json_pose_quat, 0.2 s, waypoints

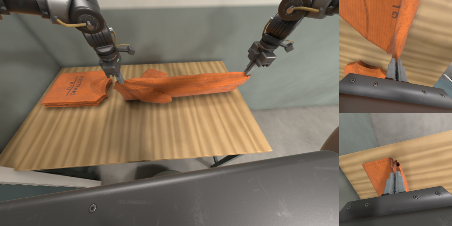R 561 -470 197, 10 -1 -100, -99 4 -10, 4. L 582 155 197, 9 -1 -100, -100 3 -9, 4. Base. Head -8 56. Camera 120 -10 568, 55 -8 -83, -14 -99 0
{"right": {"position": [0.561, -0.470, 0.197], "rotation": [0.034, -0.691, 0.721, -0.037], "gripper": 0.004}, "left": {"position": [0.582, 0.155, 0.197], "rotation": [0.031, -0.695, 0.718, -0.034], "gripper": 0.004}, "base": [0.000, 0.000, 0.000], "head": [-0.141, 0.979]}

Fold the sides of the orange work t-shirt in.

{"right": {"position": [0.540, -0.470, 0.181], "rotation": [0.041, -0.691, 0.721, -0.039], "gripper": 0.000}, "left": {"position": [0.561, 0.155, 0.181], "rotation": [0.035, -0.694, 0.718, -0.040], "gripper": 0.000}, "base": [0.000, 0.000, 0.001], "head": [-0.139, 0.979]}
